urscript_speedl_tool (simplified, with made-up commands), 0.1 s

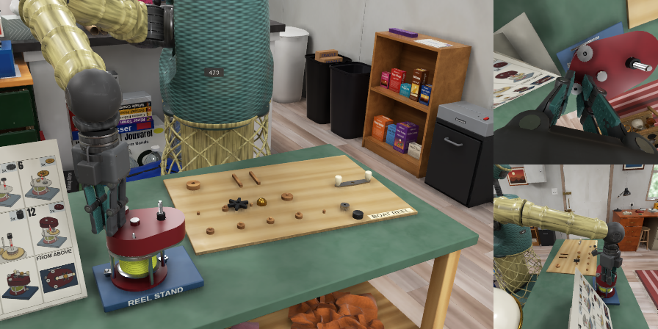R -241 478 782, 0 100 0, 96 0 -28, 16. Camera 631, 1 42 91, 100 -2 0

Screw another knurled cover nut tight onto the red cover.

speedl(in_tool([0.000, 0.000, 0.000, 0.01, 0.00, 0.34]), a=5)
rq_move(236)
